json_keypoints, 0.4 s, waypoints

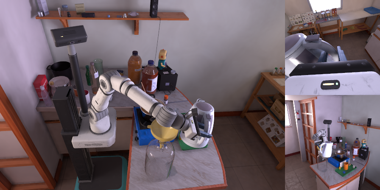R 631 -426 1393, 90 -4 -44, -7 -100 -6, 31. Base. Camera 275 -935 2037, 8 77 -63, 100 -7 4
{"arm": {"points": [523.0, -421.5, 1445.6, 632.3, -400.4, 1394.1, 628.9, -451.3, 1391.2]}, "base": [0.0, 0.0, 0.000]}

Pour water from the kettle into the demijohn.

{"arm": {"points": [478.7, -502.5, 1456.4, 586.8, -512.5, 1404.3, 583.1, -532.1, 1404.2]}, "base": [-0.1, 0.0, 0.000]}
